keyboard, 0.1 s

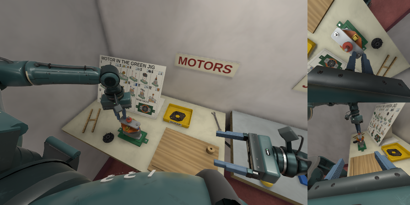R 204 354 167, -87 31 39, 42 0 91, 92. L -147 420 343, 0 100 -1, -99 0 -13, 17. Base. Head 24 44. Camera 554, 0 69 72, 100 0 0

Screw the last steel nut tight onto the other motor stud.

L> q13
